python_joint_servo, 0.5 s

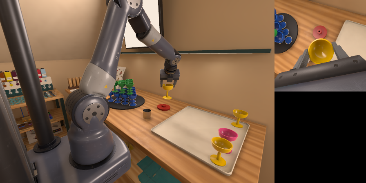R joints 3 32 86 36 41 -66, 608 59 236, 44 36 -82, 64 -77 0, 70. Torso joints 581. Base. Camera -67 -383 445, 64 70 -30, 73 -68 -2
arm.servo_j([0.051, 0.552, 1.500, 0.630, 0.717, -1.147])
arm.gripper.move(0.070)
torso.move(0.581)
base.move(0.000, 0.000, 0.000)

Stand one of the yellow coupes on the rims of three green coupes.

arm.servo_j([-0.214, 0.507, 1.485, 0.460, 0.644, -0.779])
arm.gripper.move(0.064)
